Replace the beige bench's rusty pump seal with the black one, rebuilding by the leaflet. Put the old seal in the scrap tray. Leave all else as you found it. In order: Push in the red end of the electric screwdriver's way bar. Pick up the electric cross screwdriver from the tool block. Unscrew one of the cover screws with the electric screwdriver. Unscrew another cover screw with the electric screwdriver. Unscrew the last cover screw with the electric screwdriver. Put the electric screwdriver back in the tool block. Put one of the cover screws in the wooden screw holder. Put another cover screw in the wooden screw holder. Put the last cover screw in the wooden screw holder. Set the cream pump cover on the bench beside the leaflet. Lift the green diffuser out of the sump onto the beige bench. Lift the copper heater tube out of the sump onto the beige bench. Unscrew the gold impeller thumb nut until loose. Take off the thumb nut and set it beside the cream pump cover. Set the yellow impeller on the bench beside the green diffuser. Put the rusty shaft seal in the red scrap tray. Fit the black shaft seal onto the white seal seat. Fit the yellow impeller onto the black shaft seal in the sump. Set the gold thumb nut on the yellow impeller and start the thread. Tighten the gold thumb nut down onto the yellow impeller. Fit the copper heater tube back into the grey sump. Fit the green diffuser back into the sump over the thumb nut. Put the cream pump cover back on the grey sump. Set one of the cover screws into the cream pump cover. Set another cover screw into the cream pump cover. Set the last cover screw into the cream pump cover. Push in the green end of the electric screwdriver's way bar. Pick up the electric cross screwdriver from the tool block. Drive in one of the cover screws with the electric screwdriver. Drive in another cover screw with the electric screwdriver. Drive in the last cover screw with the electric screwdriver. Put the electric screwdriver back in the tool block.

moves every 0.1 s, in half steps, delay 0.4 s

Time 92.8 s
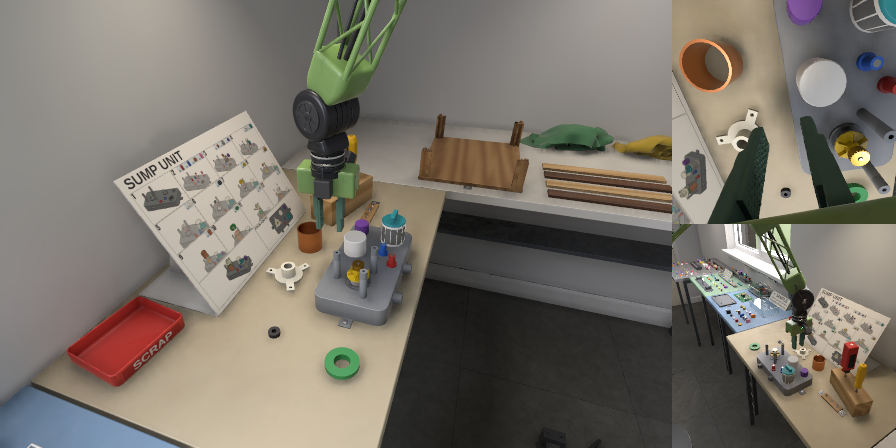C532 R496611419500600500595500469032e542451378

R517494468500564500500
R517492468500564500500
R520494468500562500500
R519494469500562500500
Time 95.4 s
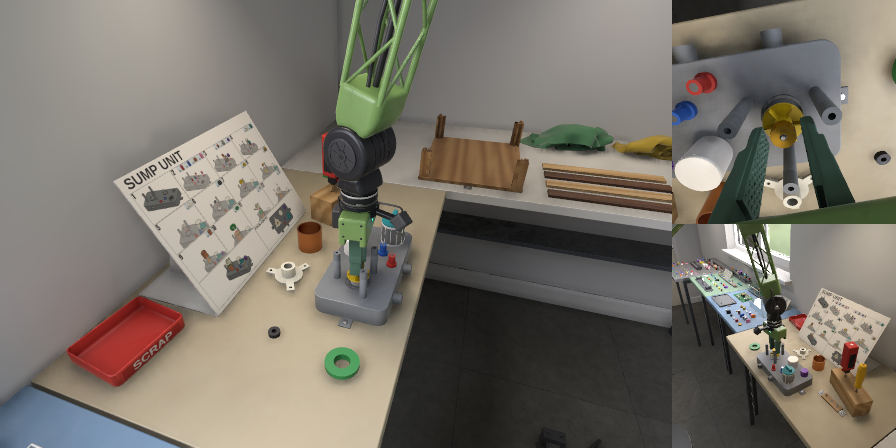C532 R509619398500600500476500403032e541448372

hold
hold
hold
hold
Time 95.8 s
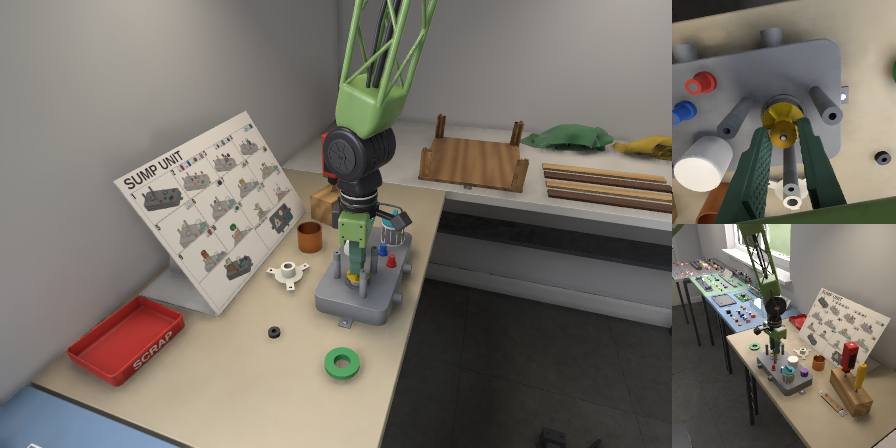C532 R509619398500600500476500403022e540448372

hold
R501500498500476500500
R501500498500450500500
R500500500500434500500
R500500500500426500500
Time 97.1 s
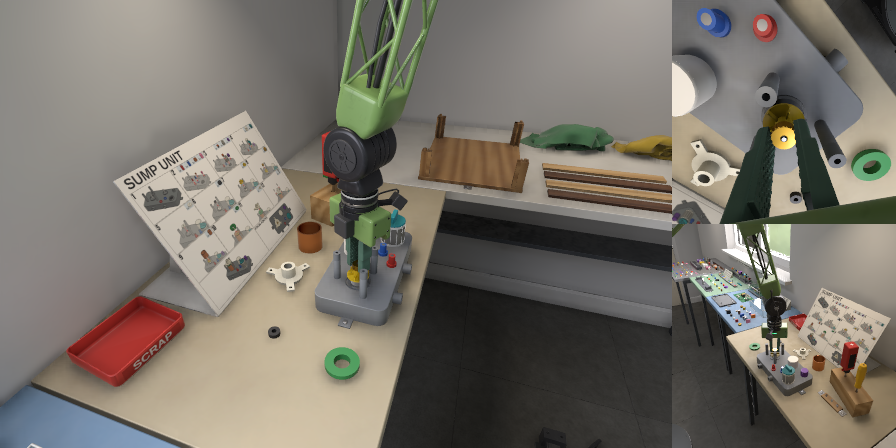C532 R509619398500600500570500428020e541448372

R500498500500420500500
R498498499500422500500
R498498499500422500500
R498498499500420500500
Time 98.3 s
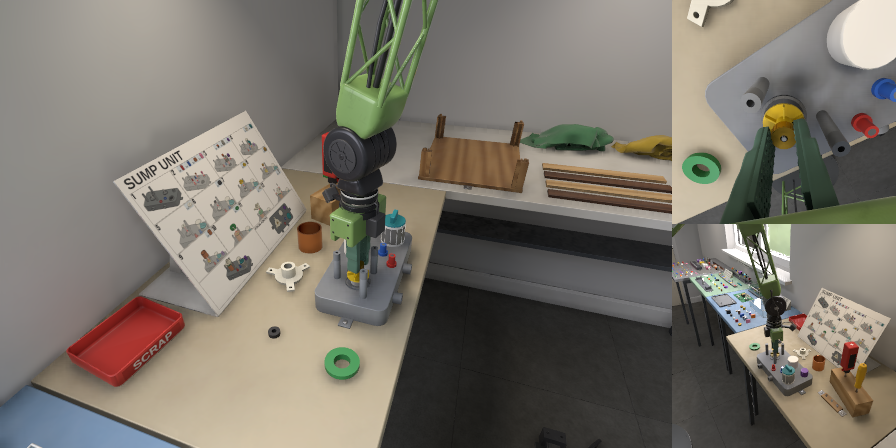C532 R509619398500600500552500586020e541448372

R500498500500422500500
R500498500500422500500
R500498500500422500500
R500498500500420500500
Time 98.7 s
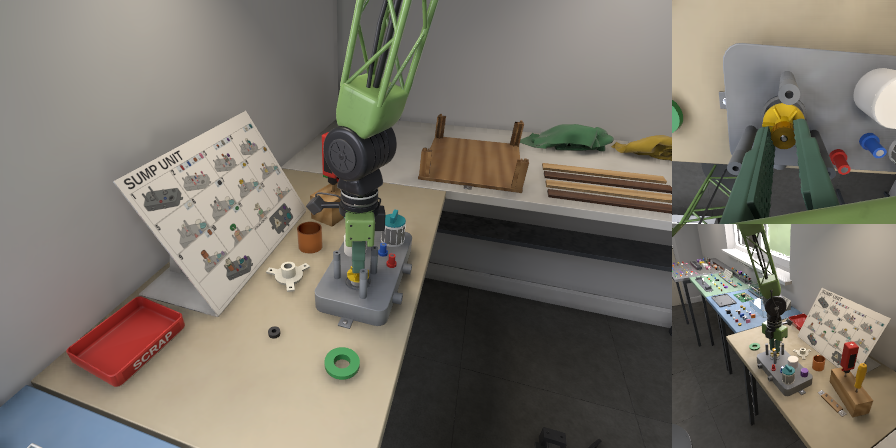C532 R509619398500600500493500600020e541448372

R500498500500420500500
R500498500500422500500
R500498500500422500500
R500498500500420500500
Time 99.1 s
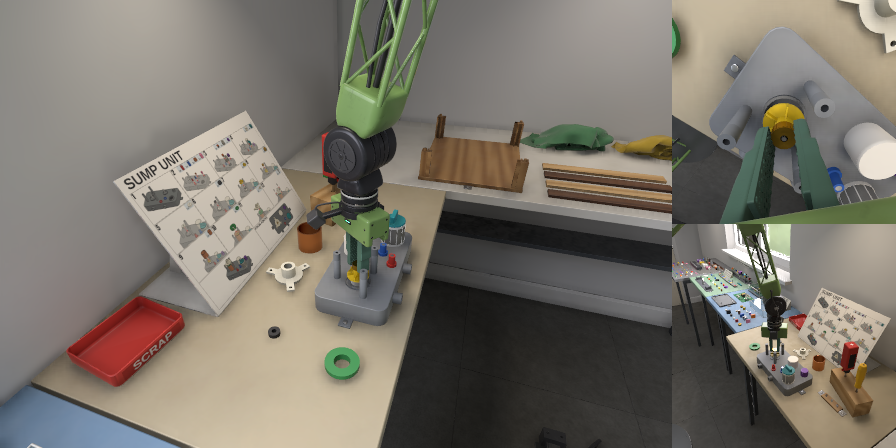C532 R509619398500600500438500578020e541448372

R500498500500420500500
R500498500500422500500
R500498500500428500500
R500498500500438500500
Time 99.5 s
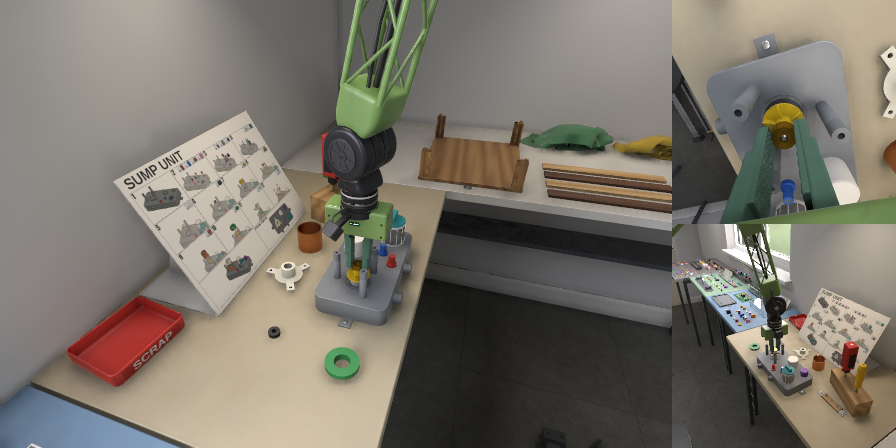C532 R509619398500600500404500528020e541448372

R500498500500458500500
R500498500500482500500
hold
hold
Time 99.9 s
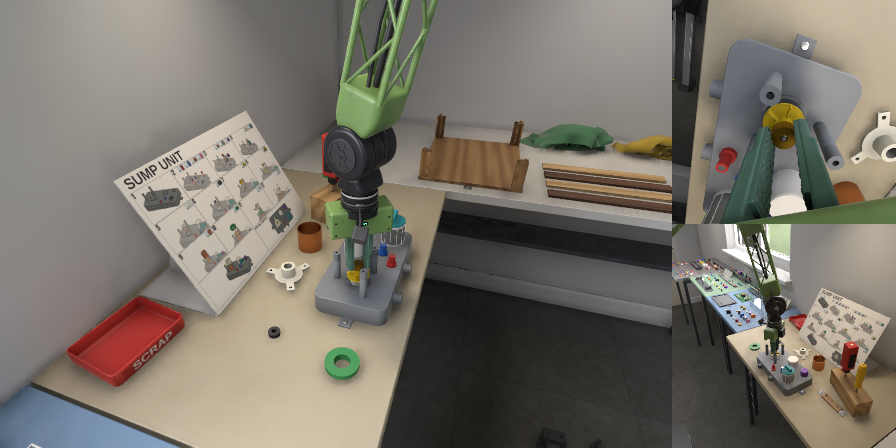C532 R509619398500600500404500471020e541448372

hold
hold
hold
R500496500
hold
hold
R500496500500500500512
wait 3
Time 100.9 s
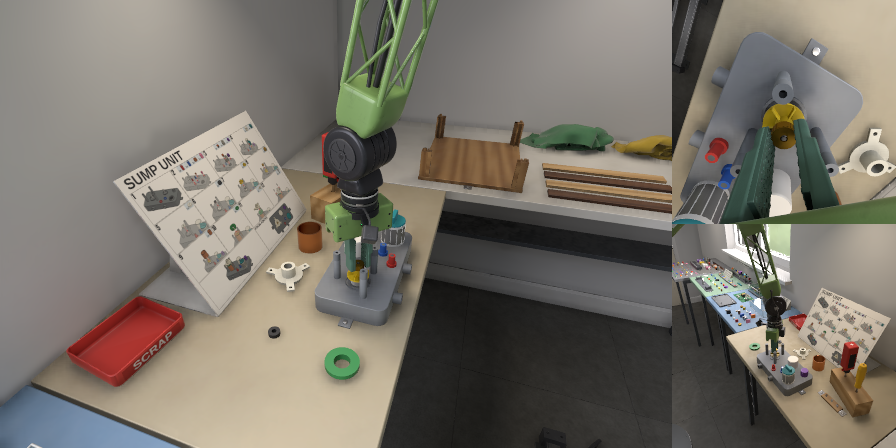C532 R509619398500600500409500459020e541447372

R500502500500514500500
R500500500500536500500
R500500500500556500500
R500500500500570500500
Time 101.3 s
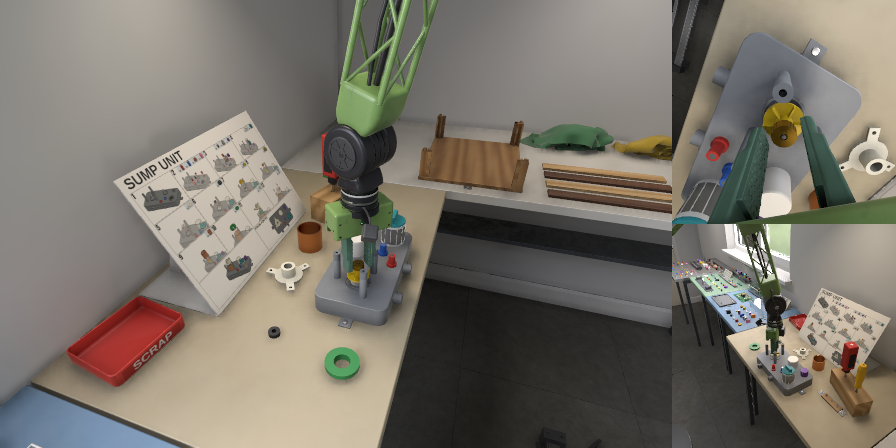C532 R509619398500600500409500459032e541447372

R500500500500576500500
R500500500500578500500
R500500500500580500500
R500500500500578500500
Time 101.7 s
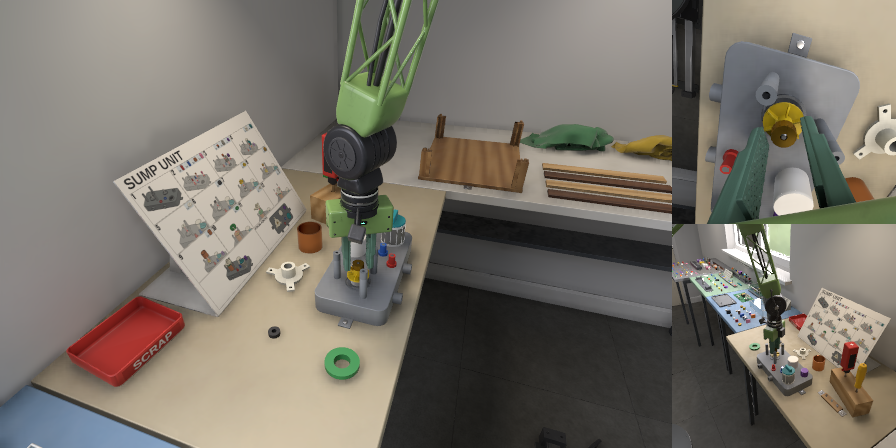C532 R509619398500600500400500490032e541447372

R500500500500578500500
R500500500500580500500
R500500500500578500500
R500500500500578500500
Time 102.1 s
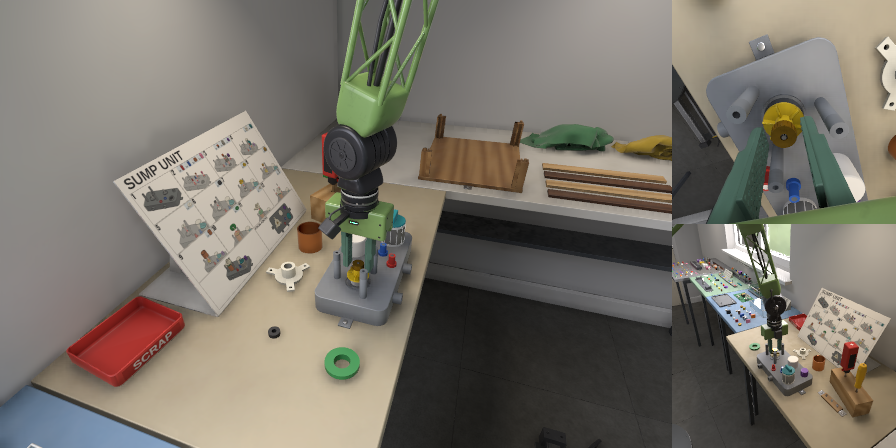C532 R509619398500600500413500549032e541447372

R500500500500580500500
R500500500500578500500
R500500500500578500500
R500500500500578500500
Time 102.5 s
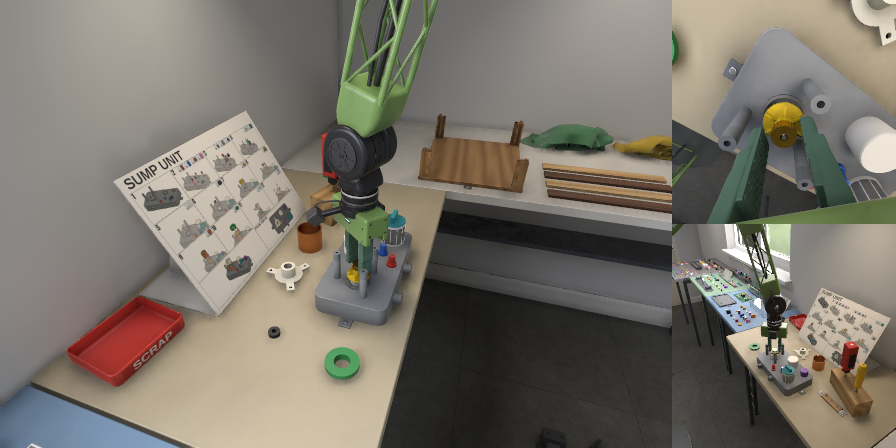C532 R509619398500600500456500590032e541447372

R500500500500578500500
R500500500500580500500
R500500500500580500500
R500500500500578500500
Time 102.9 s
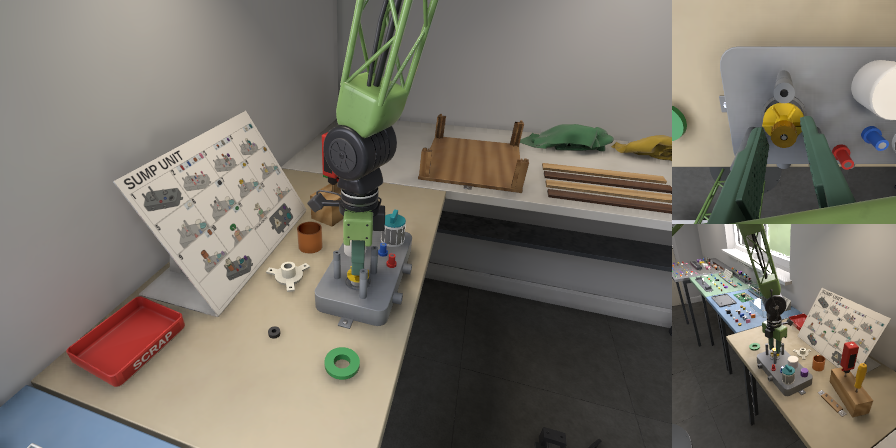C532 R509619398500600500516500599032e541447372

R500500500499578502500
R500500500499578502500
R500500500500578500500
R498500499500578500500
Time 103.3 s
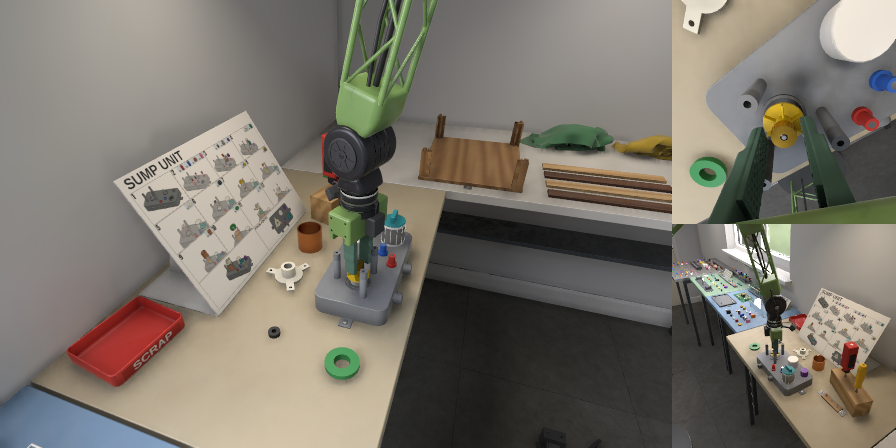C532 R509619398500600500570500572032e541447372

R500500500500580500500
R500500500500580500500
R500500500500578500500
R500500500500578500500
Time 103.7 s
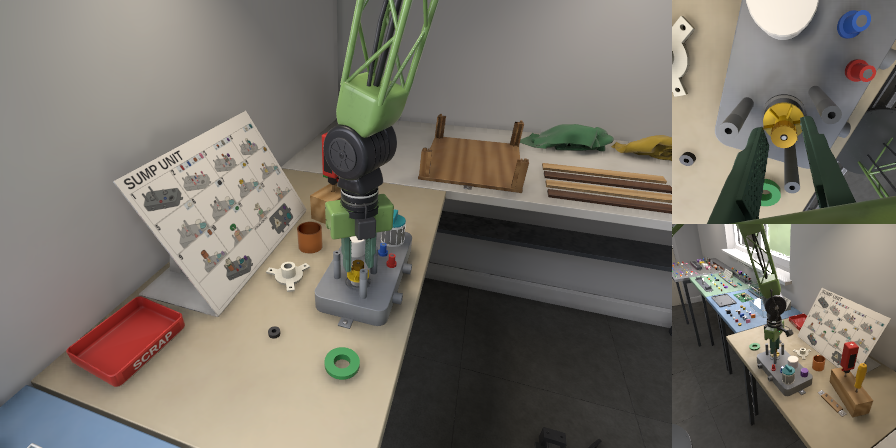C532 R509619398500600500598500519032e541447372

R500500500500578500500
R500500500500578500500
R500500500500578500500
R500500500500580500500
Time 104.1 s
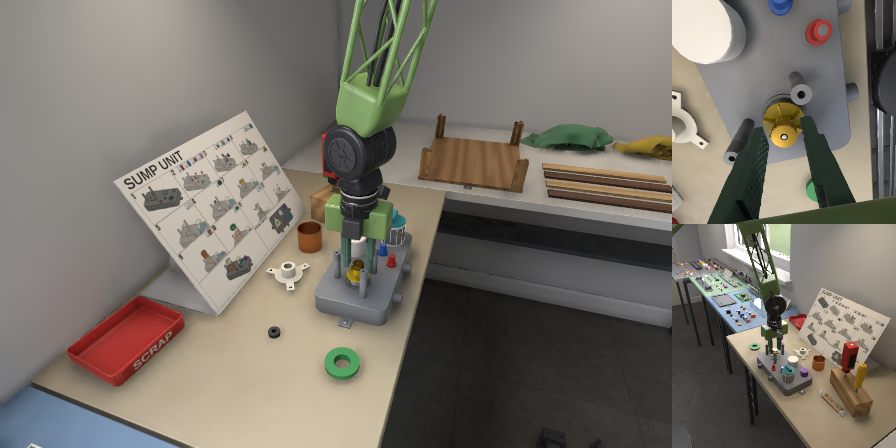C532 R509619398500600500591500459032e541447372

R500500500500580500500
R500500500500578500500
R500500500500576500500
R500500500500566500500
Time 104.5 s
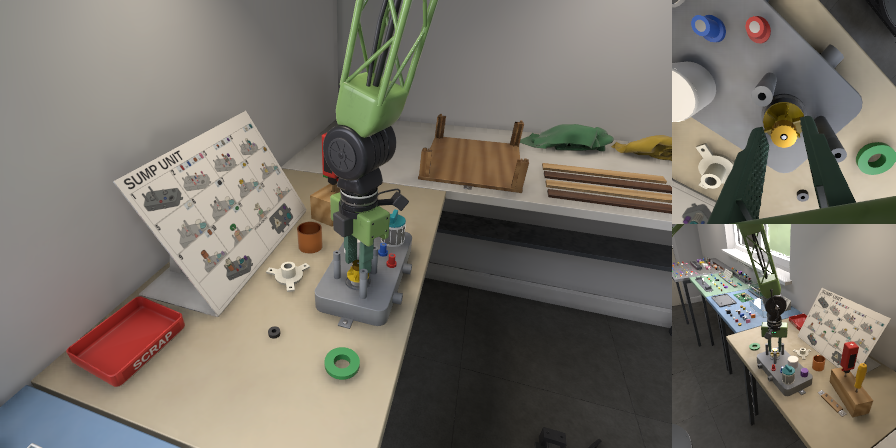C532 R509619398500600500552500414032e541447372

R500500500500552500500
R500500500500530500500
R500500500500510500479
hold
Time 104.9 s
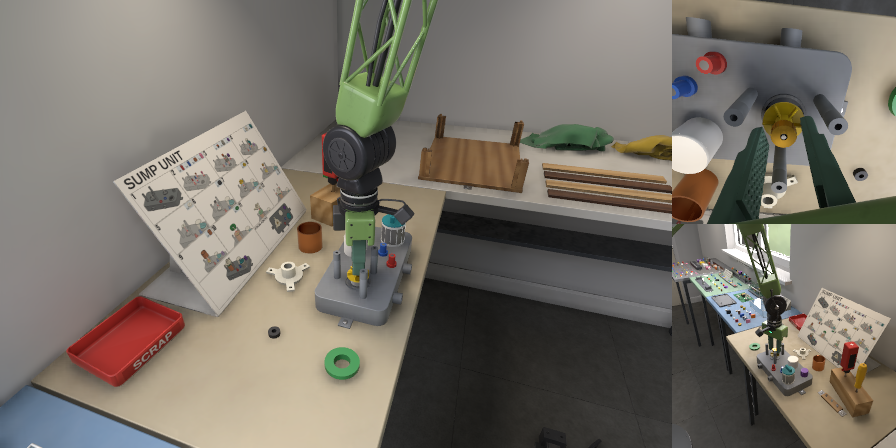C532 R509619398500600500495500400032e541447372

hold
hold
hold
hold
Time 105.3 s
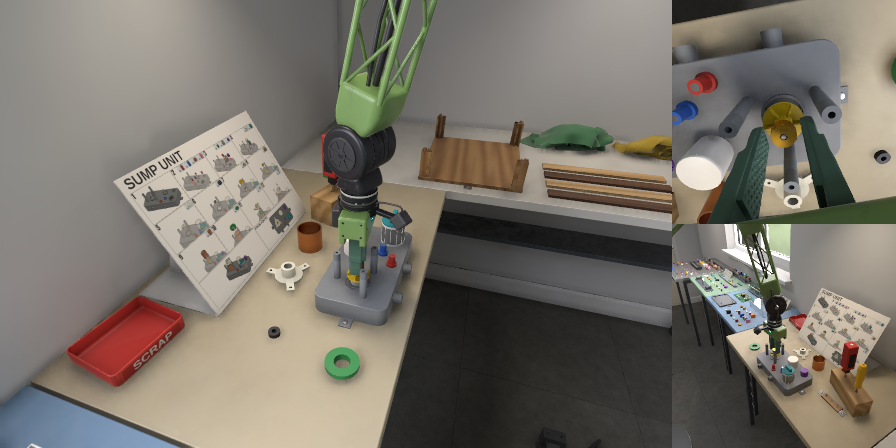C532 R509619398500600500476500403029e541447372

R500500500500496500500
R500500500500476500500
R500500500500452500500
R500500500500436500500
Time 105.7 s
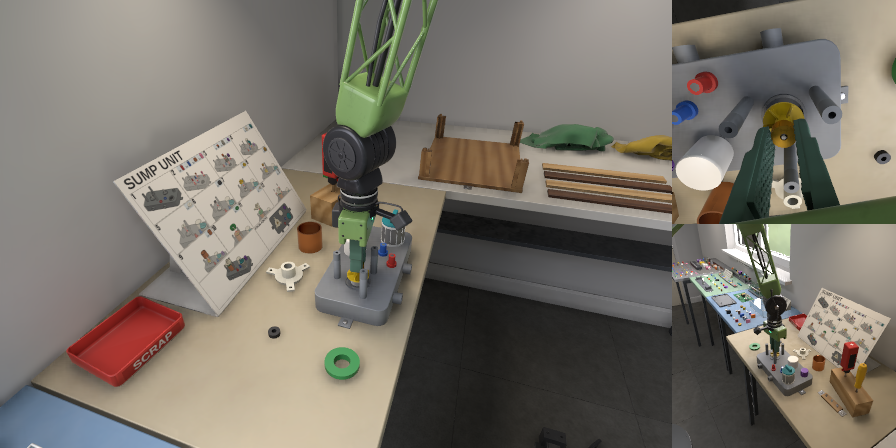C532 R509619398500600500476500403021e541447372

R500500500500426500500
R500500500500422500500
R500500500500422500500
R500500500500422500500
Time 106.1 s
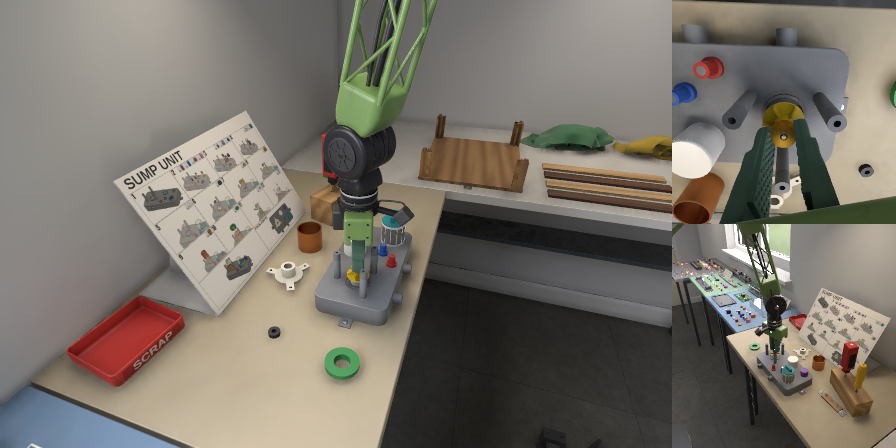C532 R509619398500600500501500400021e541447372

R500500500500420500500
R500500500500420500500
R500500500500422500500
R500500500500422500500
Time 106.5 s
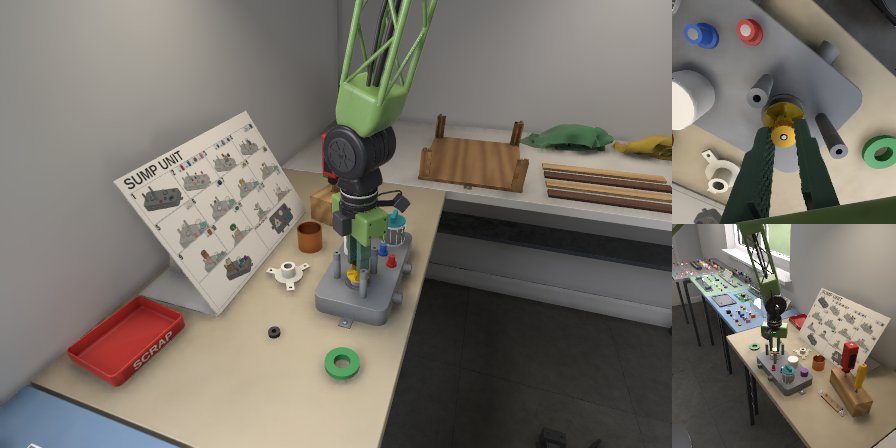C532 R509619398500600500557500418021e541447372

R500500500500422500500
R500500500500422500500
R500500500500420500500
R500500500500420500500
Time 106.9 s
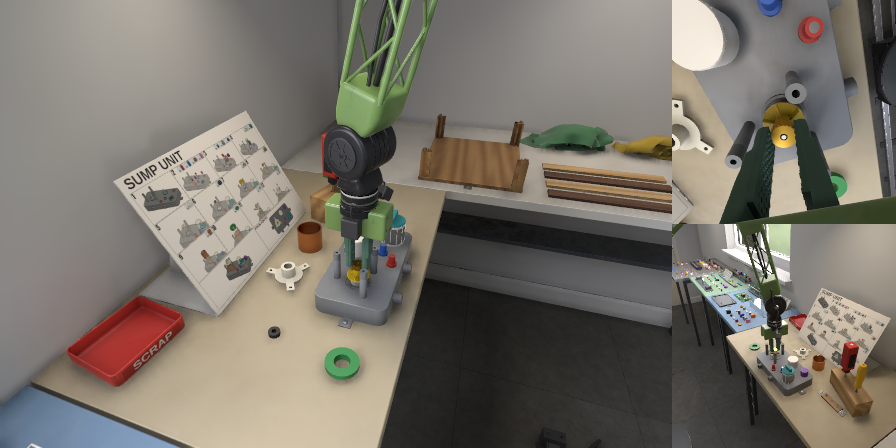C532 R509619398500600500594500466021e541447372

R500500500500422500500
R500500500500422500500
R500500500500422500500
R500500500500422500500
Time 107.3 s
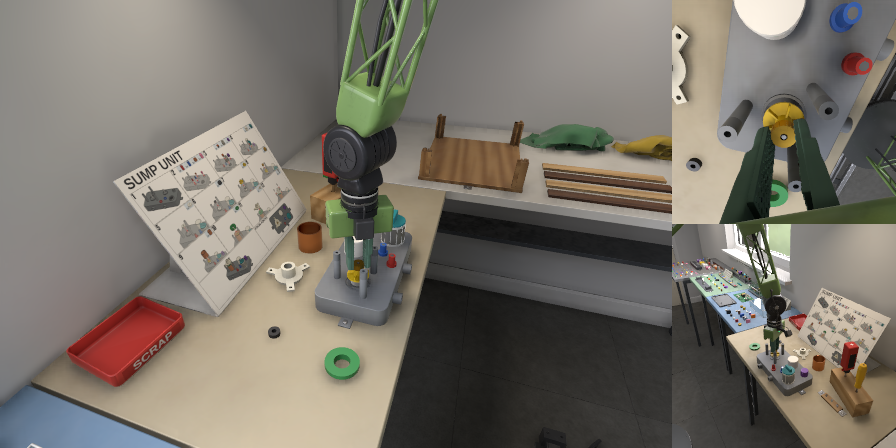C532 R509619398500600500596500526021e541447372

R500500500500420500500
R500500500500420500500
R500500500500422500500
R500500500500422500500
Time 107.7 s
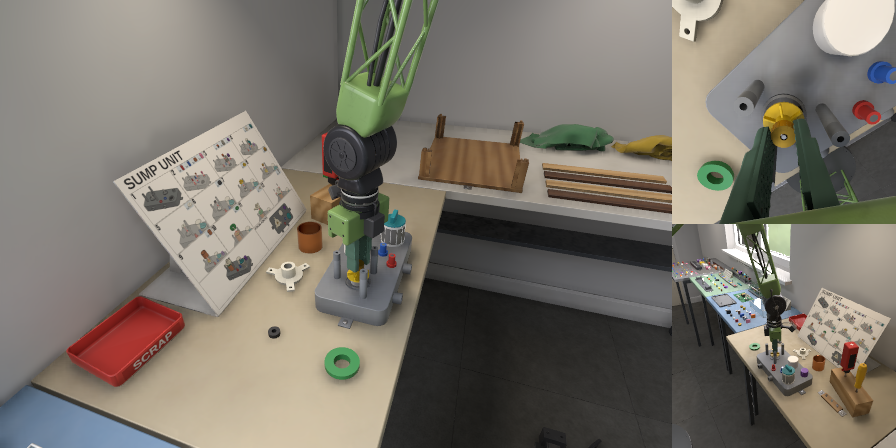C532 R509619398500600500564500577021e541447372

R498500499500422500500
R498500499500420500500
R500500500500420500500
R500500500500422500500
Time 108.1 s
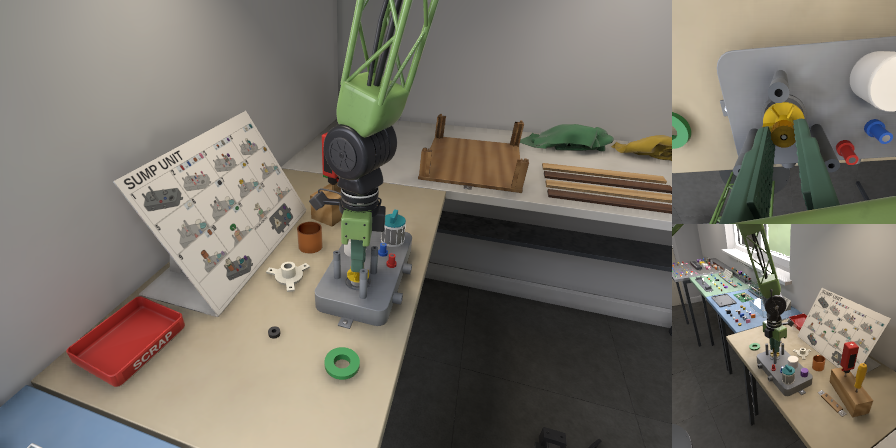C532 R509619398500600500509500600021e541447372

R498500499500422500500
R498500499500422500500
R498500499500422500500
R500500500500420500500
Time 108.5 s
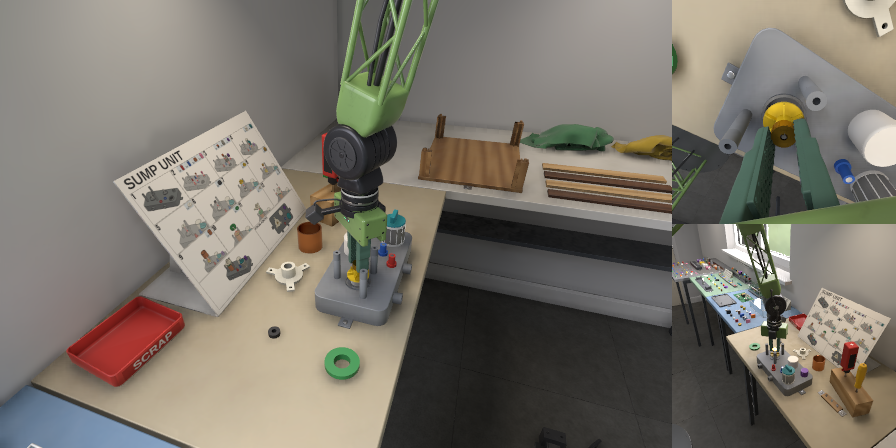C532 R509619398500600500450500586021e541447372

R500500500500420500500
R498500499500422500500
R498500499500422500500
R498500499500428500500
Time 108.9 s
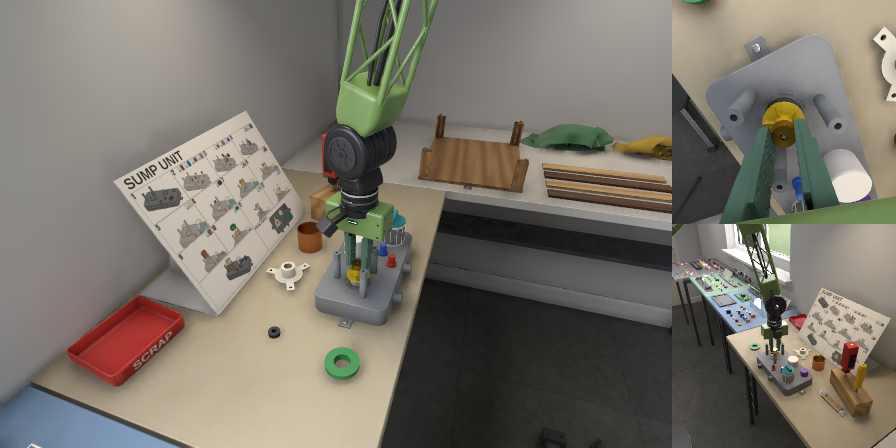C532 R509619398500600500409500542021e541447372

R500500500500438500500
R500500500500458500500
R500500500500482500500
hold
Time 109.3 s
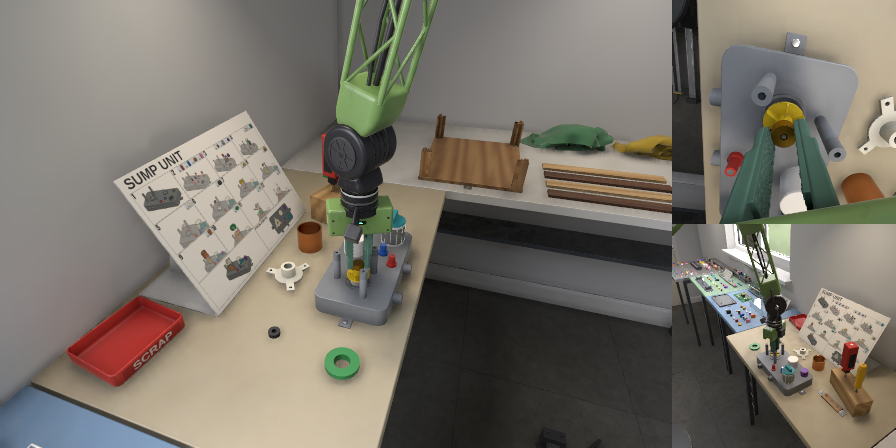C532 R509619398500600500401500484021e541447372

hold
hold
hold
hold
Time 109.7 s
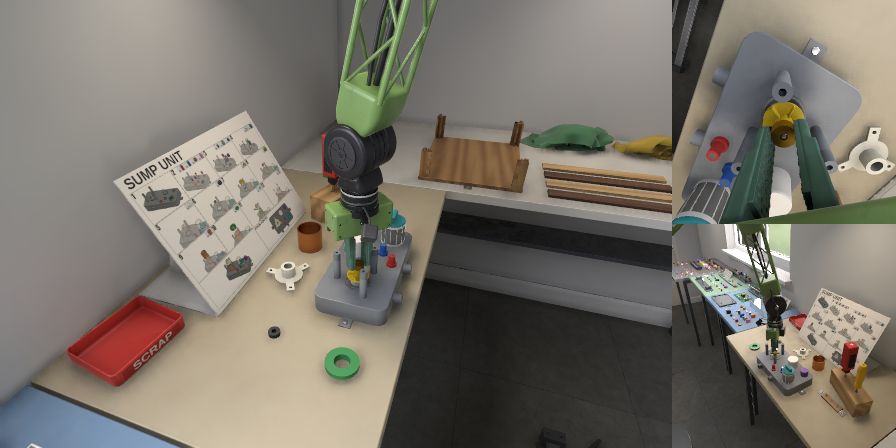C532 R509619398500600500409500459021e541447372

hold
R500502500
hold
hold
R500502500500500500511
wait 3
R500500500500512500500
R500500500500536500500
R500500500500556500500
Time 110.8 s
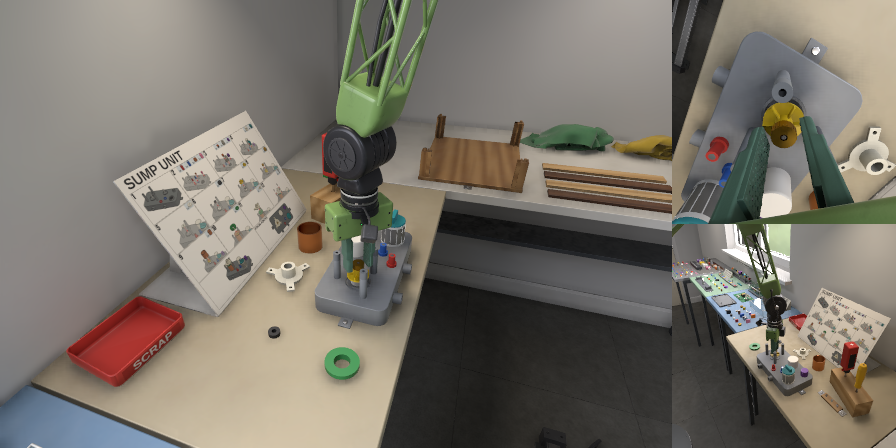C532 R509619398500600500409500459032e541447372

R500500500500570500500
R500500500500576500500
R500500500500578500500
R500500500500580500500
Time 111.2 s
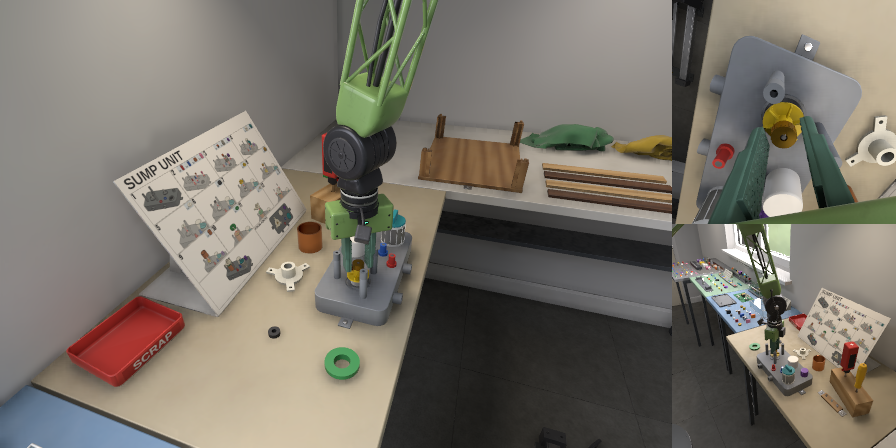C532 R509619398500600500403500477032e541447372

R500500500500580500500
R500500500500578500500
R500500500500578500500
R500500500500578500500
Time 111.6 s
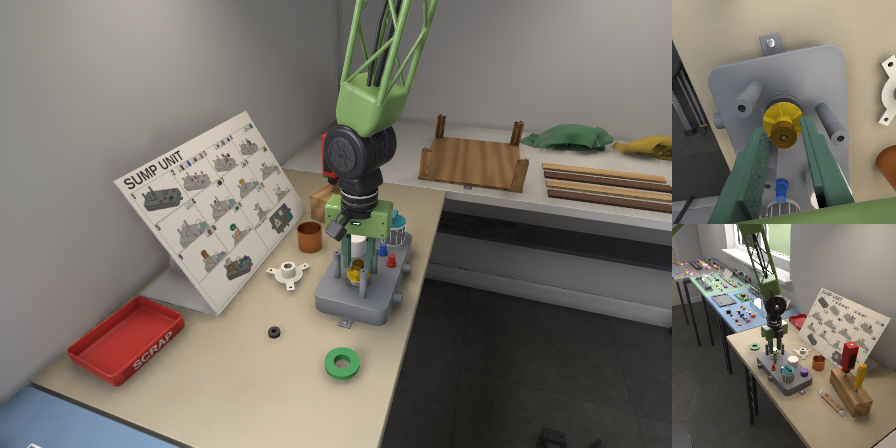C532 R509619398500600500406500535032e541447372

R500500500500578500500
R500500500500578500500
R500500500500578500500
R500500500500580500500
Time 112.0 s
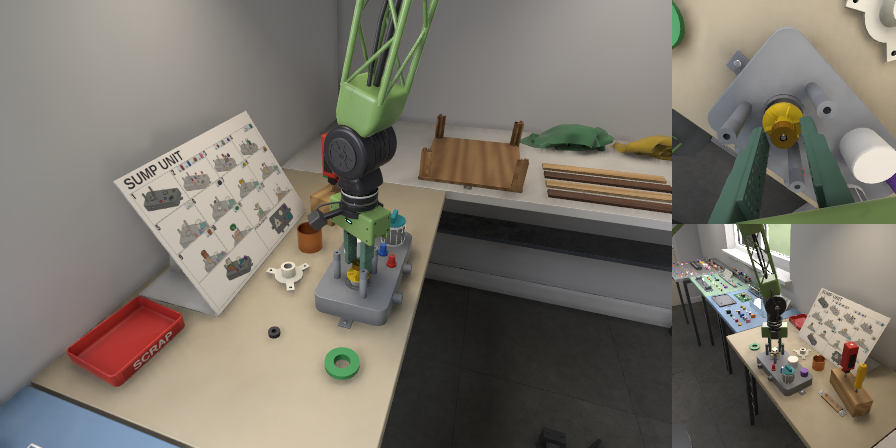C532 R509619398500600500443500582032e541447372

R500500500500580500500
R500500500500578500500
R500500500500578500500
R500500500500578500500
